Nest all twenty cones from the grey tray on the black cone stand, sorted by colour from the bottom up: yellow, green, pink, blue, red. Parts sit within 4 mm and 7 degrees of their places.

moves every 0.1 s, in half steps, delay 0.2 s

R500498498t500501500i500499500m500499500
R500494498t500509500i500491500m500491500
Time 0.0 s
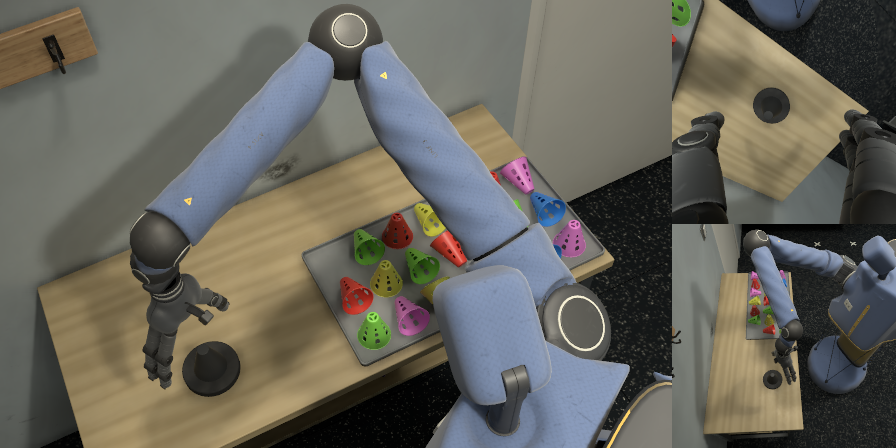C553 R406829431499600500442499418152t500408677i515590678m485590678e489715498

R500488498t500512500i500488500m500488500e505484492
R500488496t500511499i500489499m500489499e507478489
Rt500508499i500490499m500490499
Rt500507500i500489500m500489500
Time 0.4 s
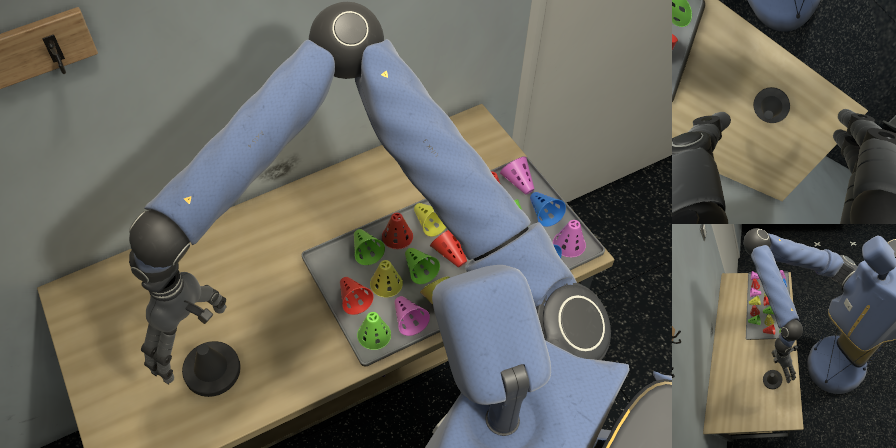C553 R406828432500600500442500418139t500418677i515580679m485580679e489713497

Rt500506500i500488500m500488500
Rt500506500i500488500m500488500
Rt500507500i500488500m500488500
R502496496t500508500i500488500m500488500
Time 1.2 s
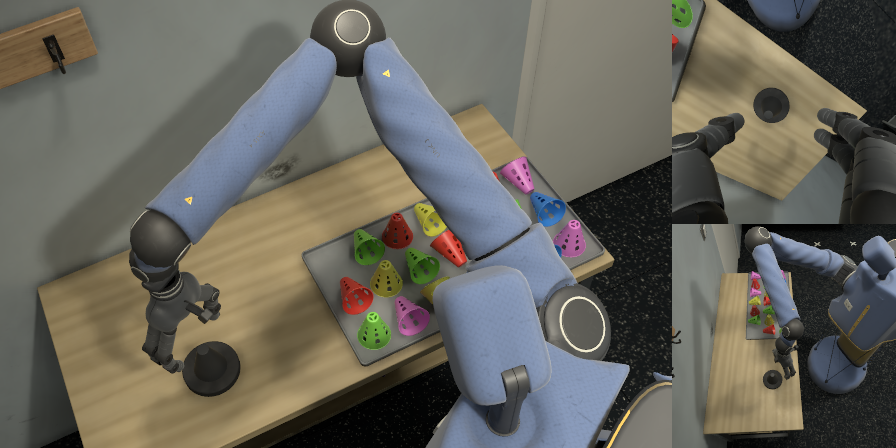C553 R406827431500600500442499418096t500435677i515553678m485553678e490711496

Rt500510500i500495500m500495500
Rt500510500i500495500m500495500
Rt500512500
Rt500502500i500499500m500499500
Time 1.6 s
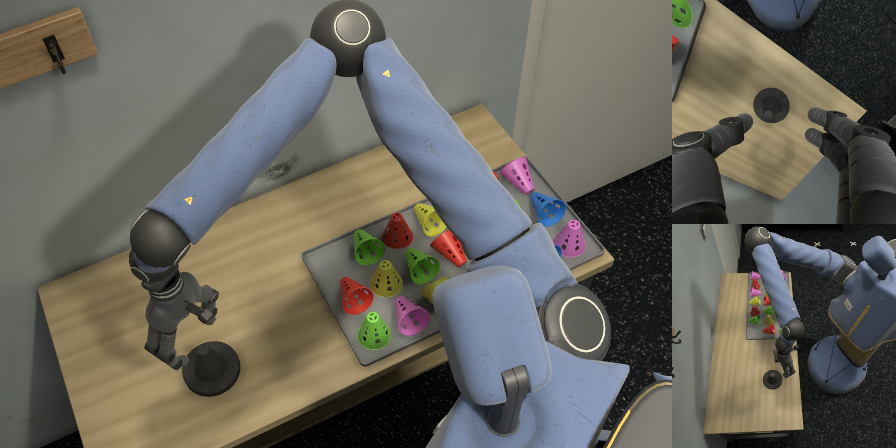C553 R406827431500600500442499418070t500448677i515541678m485541678e490711496

Rt500506499i500493499m500493499
Rt500504500i500499500m500499500 B496498500
Rt500505500 B485492500
Rt500503500i500499500m500499500 B472485500
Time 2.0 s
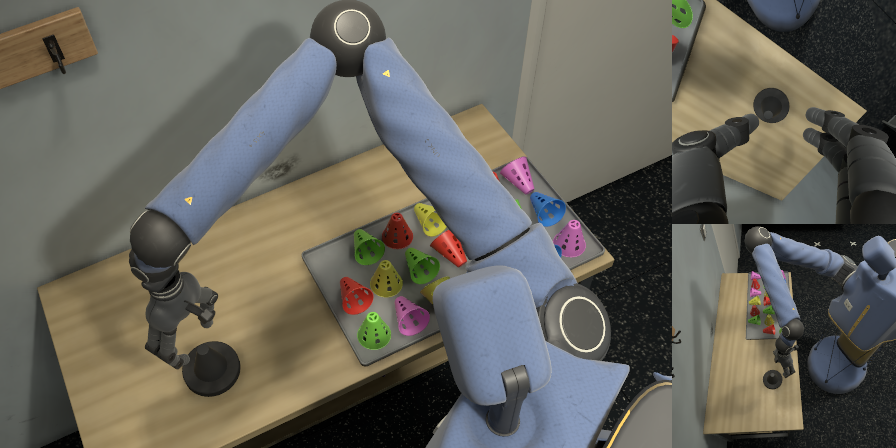C553 R406827431500600500442499418057t500456676i515536678m485536678e490711496

Rt500502500i500501500m500501500 B461479500
B454476500
B452475500
B455476500
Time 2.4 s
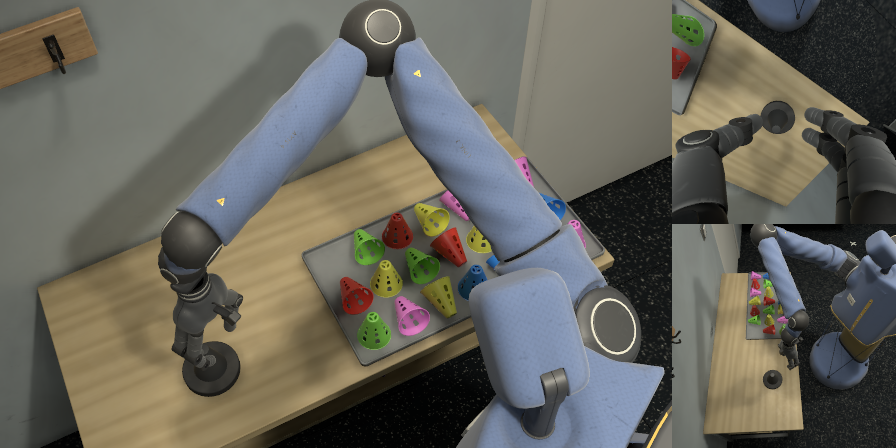C553 R422827429500600500442499418054t500460676i515536678m485536678e503711495

B463481500
B476488500
B489494499
hold
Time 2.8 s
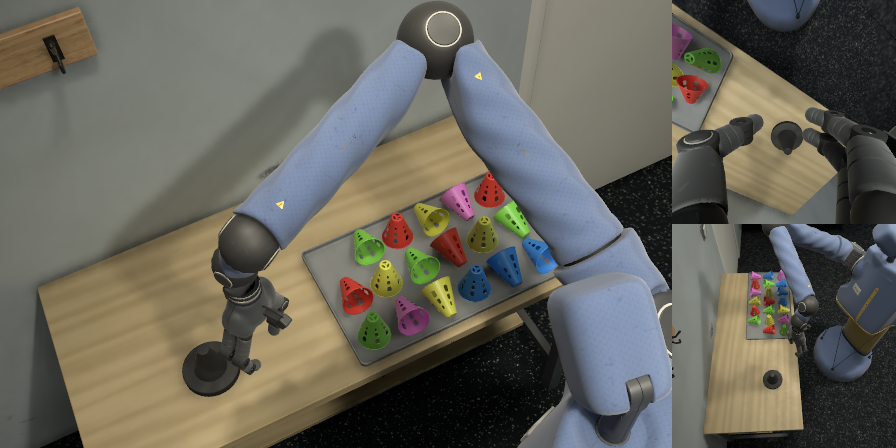C553 R441827426499600500442499418054t500461676i515537678m485537678e522711492

hold
hold
hold
hold
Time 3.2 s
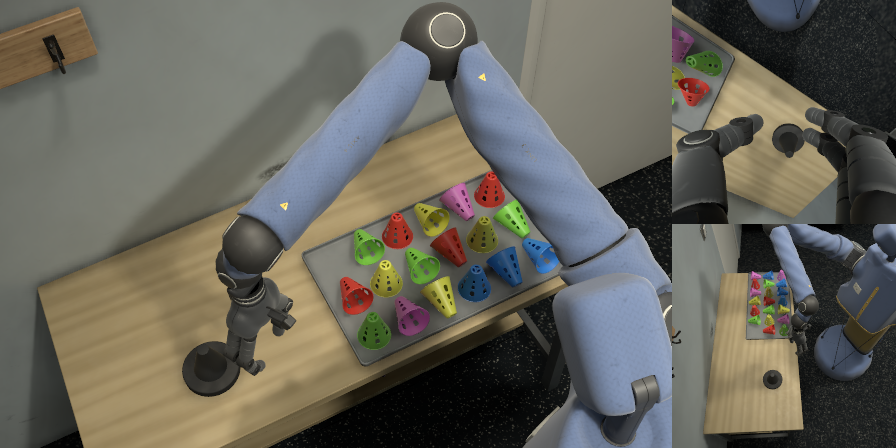C553 R442827427500600500442500418054t500461676i515537678m485537678e525712491

hold
hold
hold
R500492498
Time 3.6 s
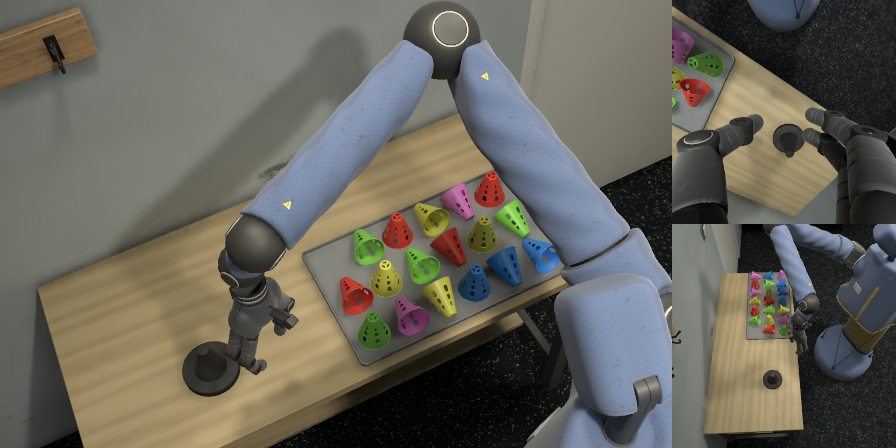C553 R443827427499600500442499418054t500461676i515537678m485537678e526711491

R502486496e500492502
R502478496e500484504
R500472496e498476504
R500466498e498472502
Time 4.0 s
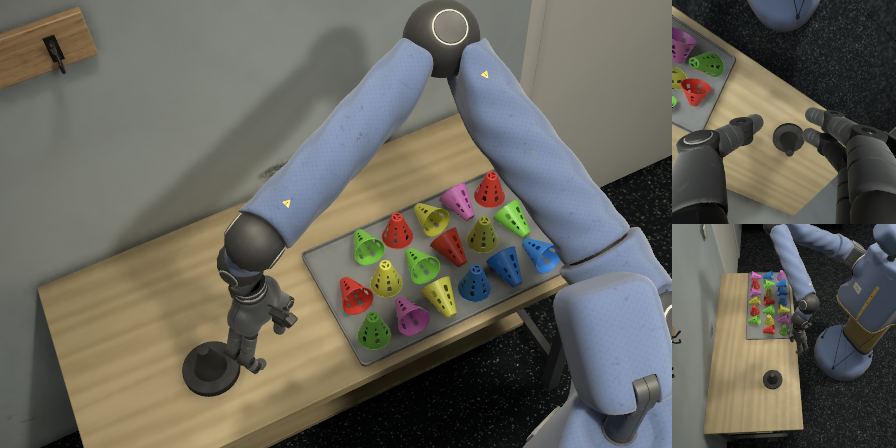C553 R443825427500600500442499418054t500461676i515537678m485537678e526710491

R500460498e500466502
R500452498e502462502
R500446496e502458500
R500452496e500462502
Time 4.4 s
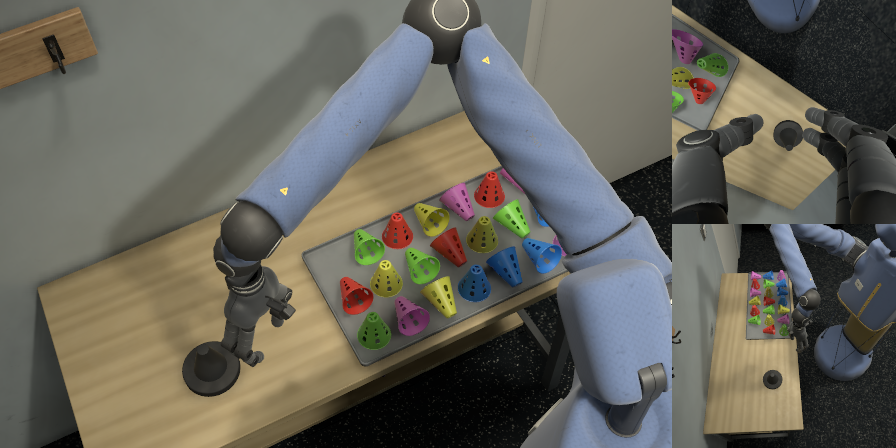C553 R442818427500600500442499418054t500461676i515537678m485537678e526703491

R500456496e498464502
R500458498e498464502
R500458498e500462502
R500456496e500462502
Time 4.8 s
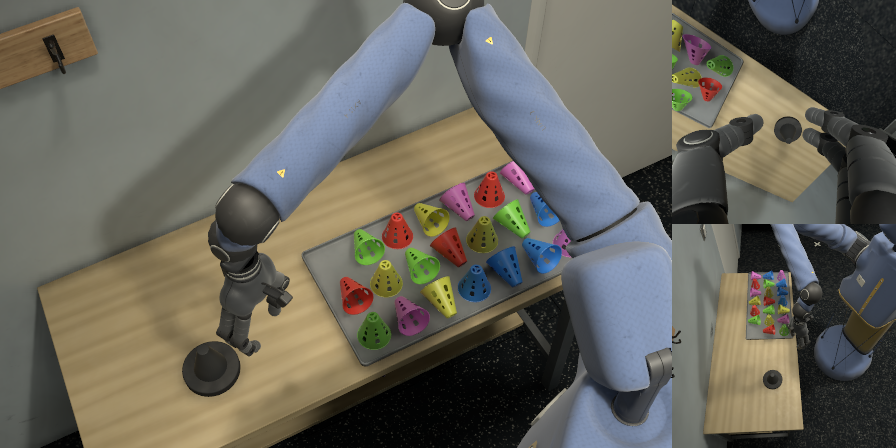C553 R442807427500600500442499418054t500461676i515537678m485537678e526694491

R500458496e498464502
R500458496e498464504
R500456498e500462504
R500456498e500462502
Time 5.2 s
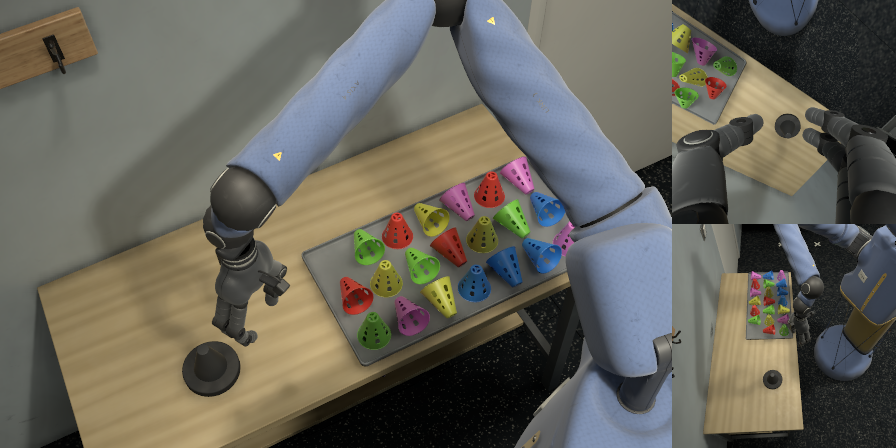C553 R442799427500600500442499418054t500461676i515537678m485537678e526685491

R500458496e500464502
R500458496e498464502
R500454496e500462502
R500460496e500466504
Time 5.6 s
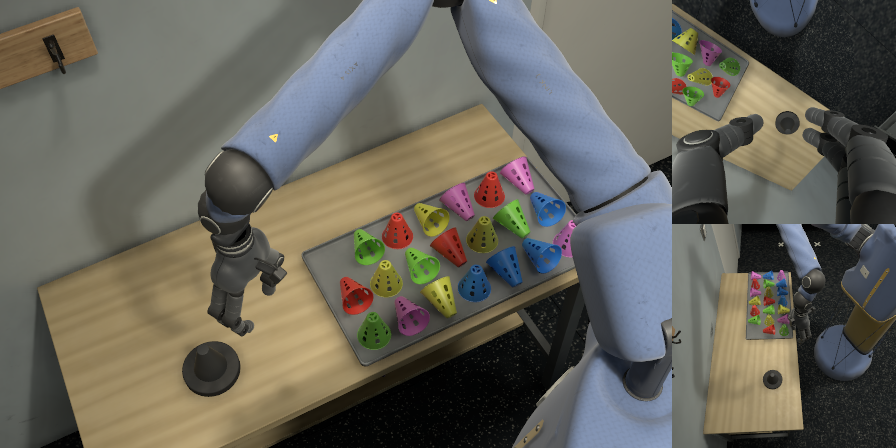C553 R442790427500600500442499418054t500461676i515537678m485537678e527676491

R500462496e498466504
R500458498e500462504
R500454498e500460502
R502454496e500462502
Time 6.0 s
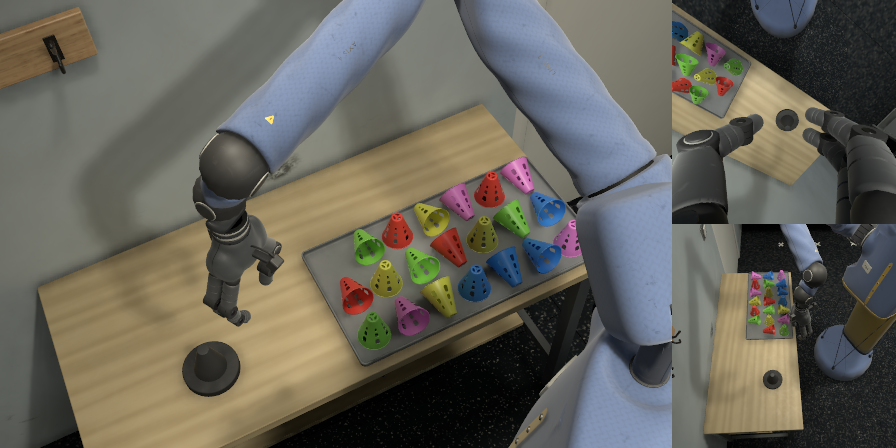C553 R442781427500600500442499418054t500461676i515537678m485537678e526668491

R502456496e500464502
R500458496e500464502
R500460496e498466502
R500460496e498466504
